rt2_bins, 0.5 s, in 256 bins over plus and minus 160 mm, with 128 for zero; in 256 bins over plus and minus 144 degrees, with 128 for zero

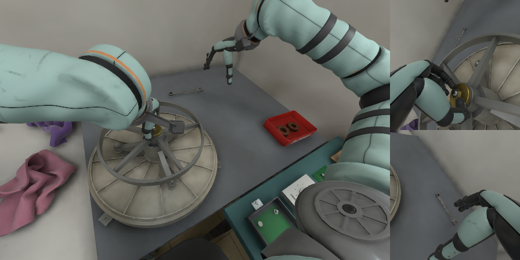R 512 -335 206, -1 0 -100, 99 17 -1, 81, tips 13 -11 103, 20 89 104, 6 89 105. L 424 -98 149, -1 0 -100, -87 49 1, 11, tips 15 -23 90, 15 -55 91, 6 -36 62. Base. Head -30 38. Camera 181 -44 434, 53 -39 -75, -48 -87 11

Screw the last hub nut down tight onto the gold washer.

0 128 127 128 128 128 128 0 128 128 128 128 128 128 128 128 128 127 129 128 128 127 163 238 128 127 128 129 136 128 128 128 128 128 128 128 128 128
